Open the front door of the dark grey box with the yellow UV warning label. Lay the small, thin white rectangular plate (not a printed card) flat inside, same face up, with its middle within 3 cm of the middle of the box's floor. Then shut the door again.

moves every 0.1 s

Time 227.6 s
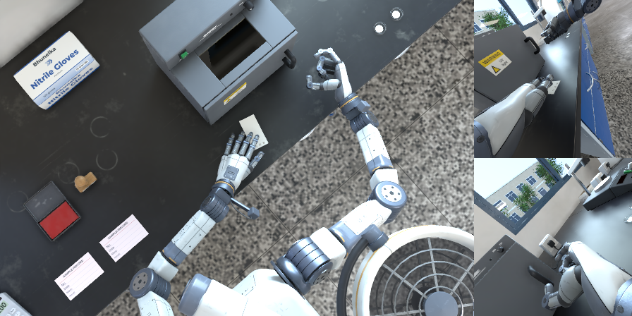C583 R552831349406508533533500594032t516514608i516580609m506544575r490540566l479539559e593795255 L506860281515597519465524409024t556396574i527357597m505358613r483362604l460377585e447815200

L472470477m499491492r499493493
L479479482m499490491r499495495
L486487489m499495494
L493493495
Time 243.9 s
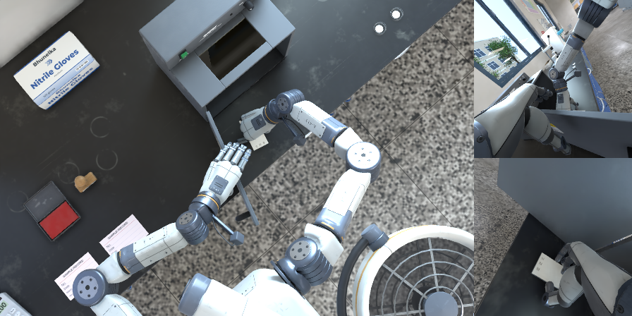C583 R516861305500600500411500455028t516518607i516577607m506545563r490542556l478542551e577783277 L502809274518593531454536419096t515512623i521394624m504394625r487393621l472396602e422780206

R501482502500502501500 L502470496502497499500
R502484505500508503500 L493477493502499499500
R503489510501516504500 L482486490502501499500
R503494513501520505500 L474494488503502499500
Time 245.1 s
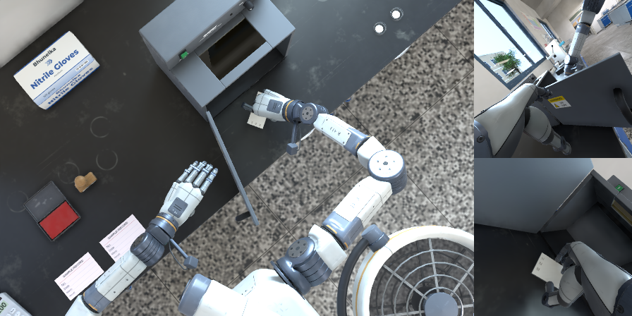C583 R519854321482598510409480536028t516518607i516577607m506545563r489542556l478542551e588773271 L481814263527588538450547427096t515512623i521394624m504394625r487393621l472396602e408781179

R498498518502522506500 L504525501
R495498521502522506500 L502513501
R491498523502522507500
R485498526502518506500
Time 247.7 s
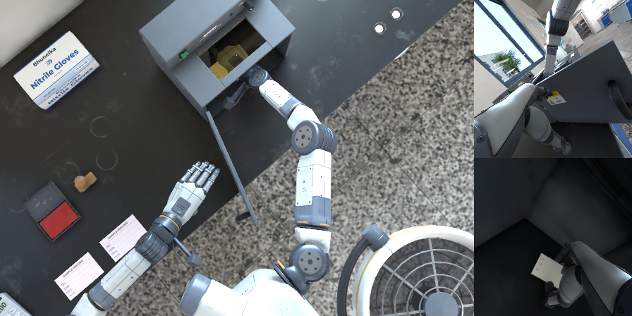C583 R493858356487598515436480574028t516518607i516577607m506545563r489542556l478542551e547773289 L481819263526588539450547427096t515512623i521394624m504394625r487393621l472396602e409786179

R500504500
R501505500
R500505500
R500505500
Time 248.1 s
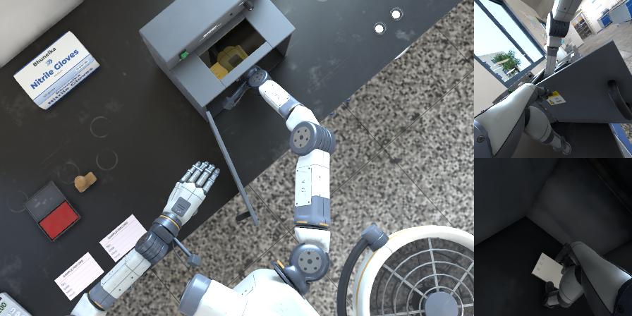C583 R493859357487598515436480574028t516518607i516577607m506545563r489542556l478542551e546775289 L481819263526588539450547427096t515512623i521394624m504394625r487393621l472396602e409786179

R500500500
hold
hold
Rt499509497r500501500
R500500500
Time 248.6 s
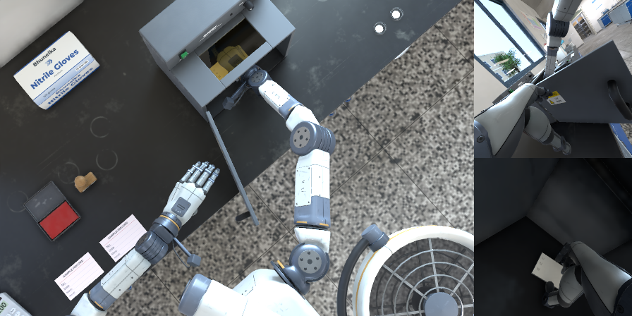C583 R493859356487598515436480574028t516518607i516577607m506545563r490542556l478542551e546775289 L481819263526588539450547427096t515512623i521394624m504394625r487393621l472396602e409786179

hold
Rt499506498i501492498
R500498500t500502499i501497499
R500497500t500499500i500501500
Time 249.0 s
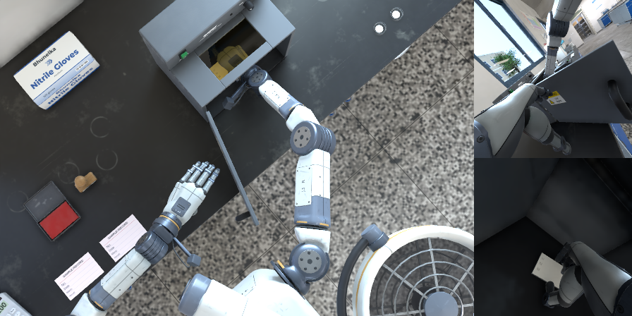C583 R494859356487598515436480574028t516518607i516577608m506545563r490543556l478542551e546775289 L481819263526588538450547427096t515512623i521394624m504394625r487393621l472396602e409786179

R500496500t500496502i499503503
R500497500t499494505i499505506
Rm500499503r500498502l500499502
Rm500499507r500499503l500499503
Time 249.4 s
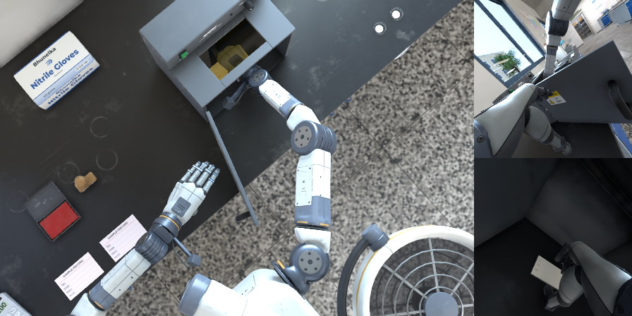C583 R494858356487598515436480574036t515512611i515582613m506544564r490542557l478541552e546774289 L481819263526588539450547427096t515512623i521394624m504394625r487393621l472396602e409786179

Rt500499501m500498507r500498507l501497504
Rt500499501m500500506l501499505
R500500499t499499501r500499505
R501496497503500503500t500498501r500500502l501500502
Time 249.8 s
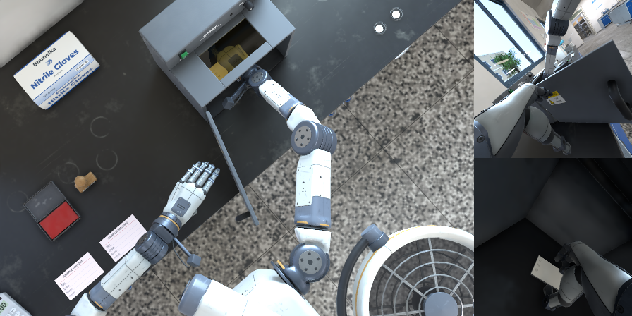C583 R493857356487598515436480574036t514512612i515582614m506543572r490540564l478539557e546773289 L481819263526588539450547427096t515512623i521394624m504394625r487393621l472396602e409786179

R504491494506500506500m500500501l500500501
R512487488508501507500m500500501r500500501l500500501
R517485482508501507500t500500499m500500502l500500501e551515482
R524486475507500506500r500500501l501500501e551507478
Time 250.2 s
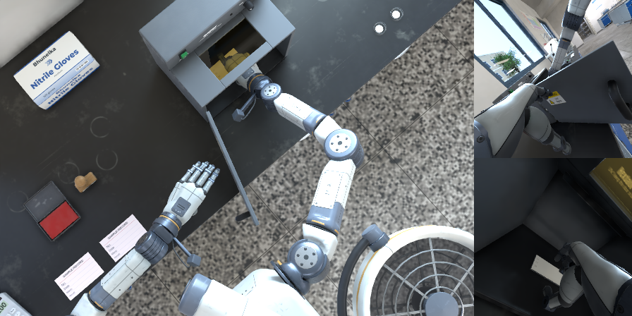C583 R498852350478594526439466571037t515511612i515582614m506543573r490540565l478539558e565779284 L481818263526588539450547427096t515512623i521394624m504394625r487393621l472396602e409786179

R530490466r500500501e549498476
R535493461501500501500
R538493461500501500500l500500501
R541490470499503500500
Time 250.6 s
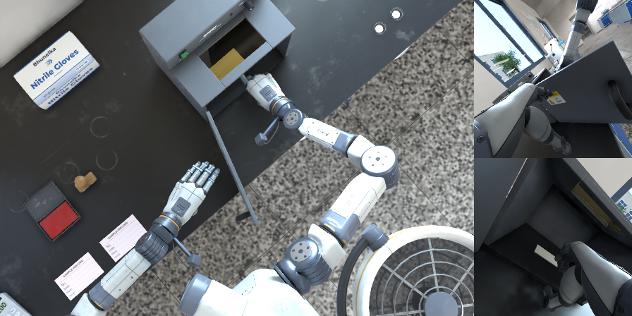C583 R514847335477593530440462571037t515511612i515582614m506544574r490540566l479539559e584775274 L481819263527588539450547427096t515512623i521394624m504394625r487393621l472396602e409786179

R546486484499507501500
R547482501500510501500
R545479515500512501500
R543477524500513501500 L504500502
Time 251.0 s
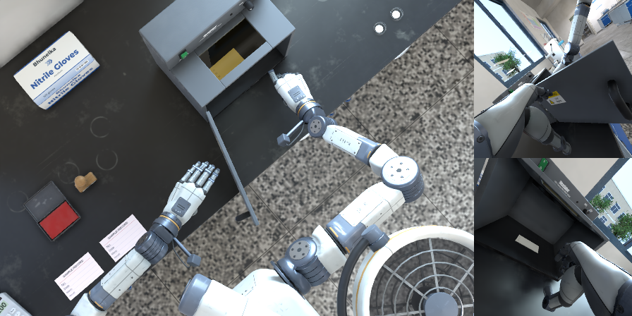C583 R533838337481592534453461579037t515511612i515582614m506544574r490540566l479539560e593763267 L481819264526588539450547427096t515512623i521394624m504394625r487393621l472396602e409786179

R542476527500514501500 L511500505
R541476527500514501500 L517500508
R541477527501513500500 L521500509
R541476528501513500500 L525500511500499500500
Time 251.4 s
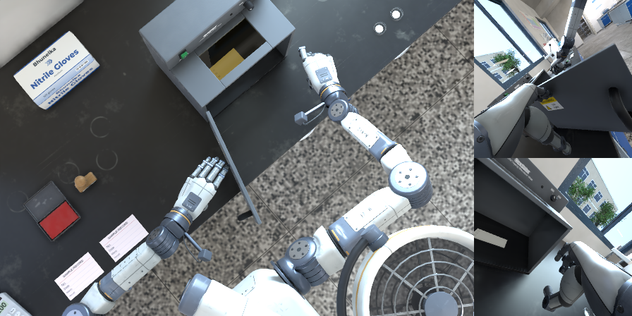C583 R552828349487592538470460586037t515511612i515582614m506544574r490540566l479539560e595756263 L489819267526589538450546427096t515512623i521395624m504394625r487393621l472396602e413790185

R540476528501514500500 L528500514
R538477526501513500500 L528500518
R536479524501512500500 L526499522
R529482520501510501500 L524499523500499499500
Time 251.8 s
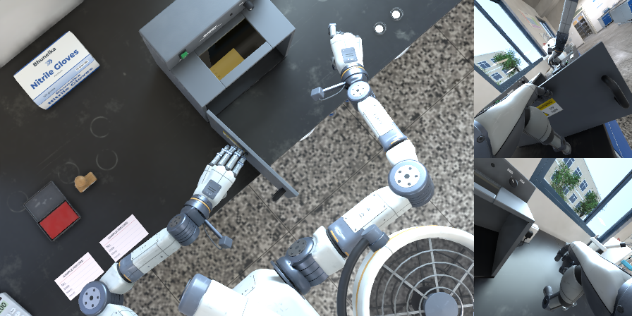C583 R568819361494591541486459590037t515511612i515582614m506544574r490540566l479539560e593751264 L501819275526589538450546427096t515512623i521394624m504394625r487393621l472396602e422795197

R520487514501507500500 L521500524
R512492509501504500500 L517500524
L514500523
L512500524
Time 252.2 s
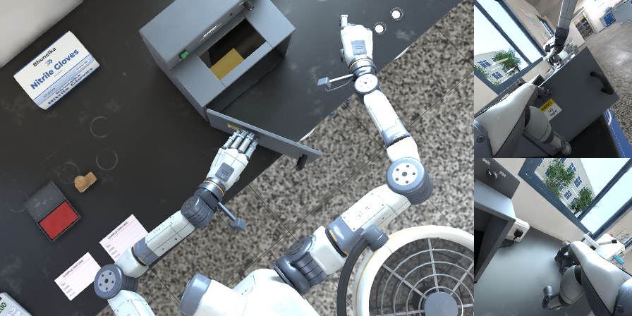C583 R572816364496591542491458590037t515511612i515582614m506544574r490540566l479539560e592750265 L508819286526589538451546426096t515512623i521394624m504394625r487393621l472396602e430796206

L509500525
L507500525
L505500526
R500500500 L503500526e512488514
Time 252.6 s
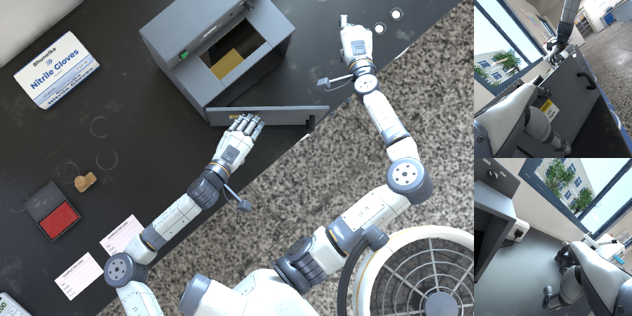C583 R572816364496591542491458590037t515511612i515582614m506544574r490540566l479539560e592750265 L511819297526589539451546426096t515512623i521394624m504394625r487394621l472396602e437792213

L501500524500499500500e512487514
L500500521
L499500520
L498500518
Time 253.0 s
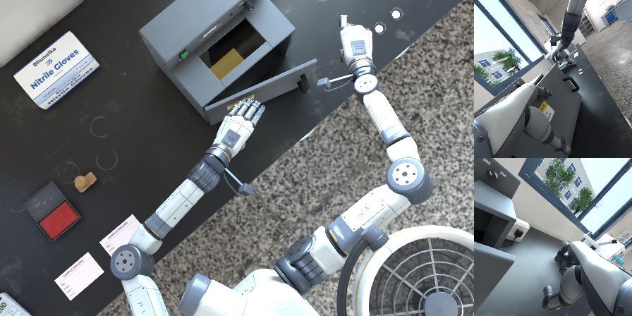C583 R572816364496591542491458590037t515511612i515582614m506544574r490540566l479539560e592750265 L511819306525589539452546426096t515512623i521394624m504394625r487393621l472396602e442787219

L497500516
L497500514
L497500512
L497501510
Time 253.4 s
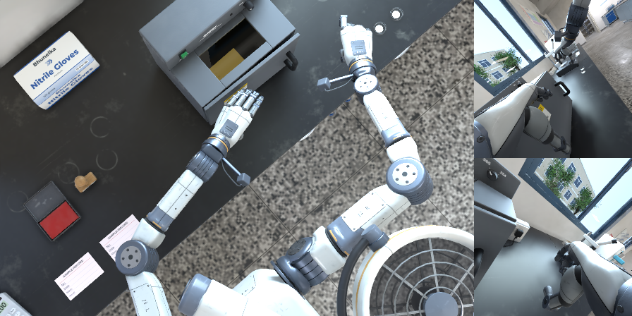C583 R572816364496591542491458590037t515511612i515582614m506544574r490540566l479539560e592750265 L509819312525589539452546426096t515512623i521394624m504394625r487393621l472396602e445783222

L497500508
L498500506
L498500504
L499500503
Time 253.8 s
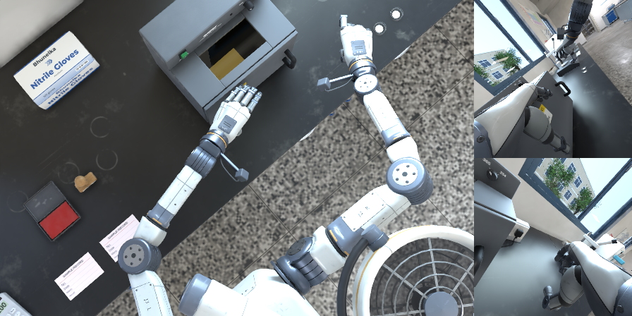C583 R572816364496591542491458590037t515511612i515582614m506544574r490540566l479539560e592750265 L508819315525588539452547426096t515512623i521394624m504394625r487393621l472396602e447782223

hold
L500500500
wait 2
L507500492
L514500482
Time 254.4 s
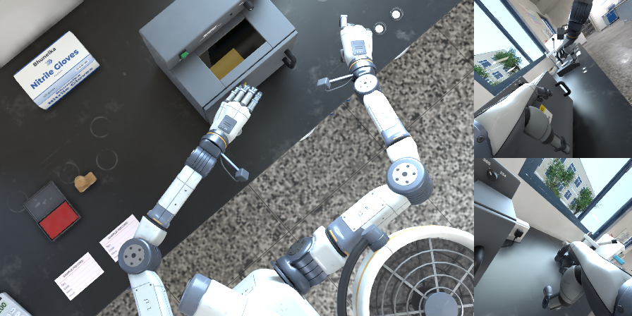C583 R572816364496591542491458590037t515511612i515582614m506544574r490540566l479539560e592750265 L510819314525588539452547426096t515512623i521394624m504394625r487393621l472396602e446783223

L513496470
L507491460
L498486454500499500500e472512479
L492484450e469507477
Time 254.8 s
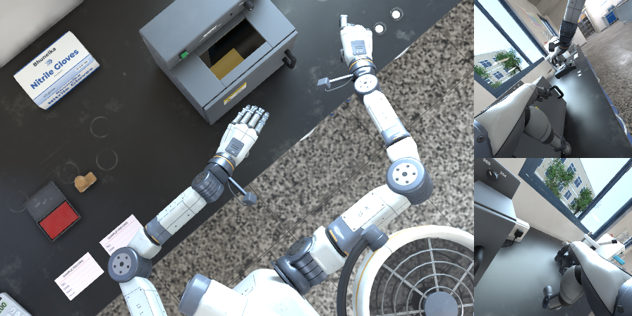C583 R572816364496591542491458590037t515511612i515582614m506544574r490540566l479539560e592750265 L513815297525588540452547426096t515512623i521394624m504394625r487393621l472396602e438789216

L491484450500500500500
L492486456
L494489467
L495494478
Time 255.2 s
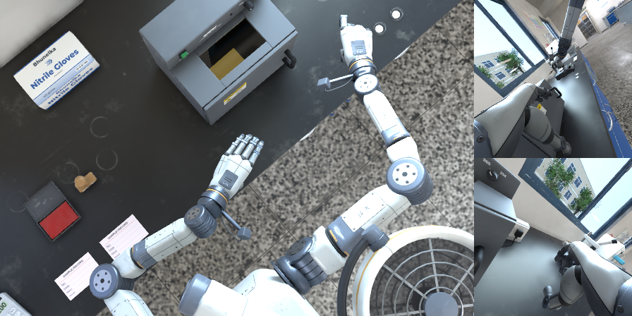C583 R572816364496591542491458590037t515511612i515582614m506544574r490540566l479539560e592750265 L510809279525588540452547426096t515512623i521394624m504394625r487393621l472396602e428791207

L498498489
hold
L500500500
hold
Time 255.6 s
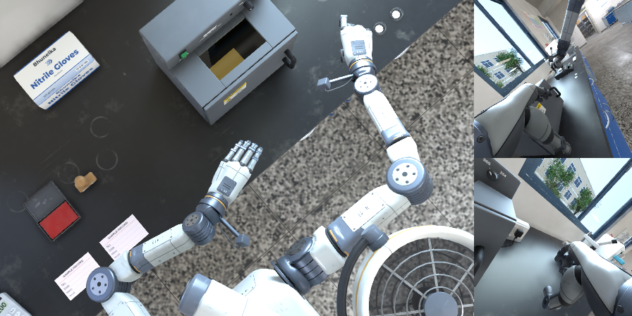C583 R572816364496591542491458590037t515511612i515582614m506544574r490540566l479539560e592750265 L509809276525588539452547426096t515512623i521394624m504394625r487393621l472396602e427791206

hold
hold
hold
hold
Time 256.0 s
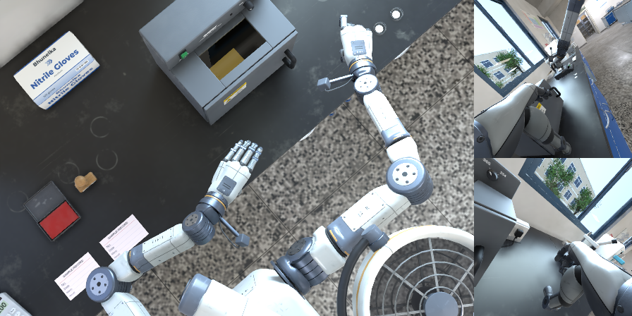C583 R572816364496591542491458590037t515511612i515582614m506544574r490540566l479539560e592750265 L509809276525588539452547426096t515512623i521394624m504394625r487393621l472396602e427791206

hold
hold
hold
hold
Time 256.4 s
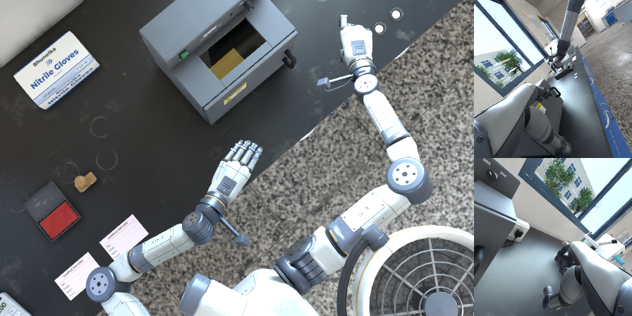C583 R572816364496591542491458590037t515511612i515582614m506544574r490540566l479539560e592750265 L509809276525588539452547426096t515512623i521394624m504394625r487393621l472396602e427791206

done
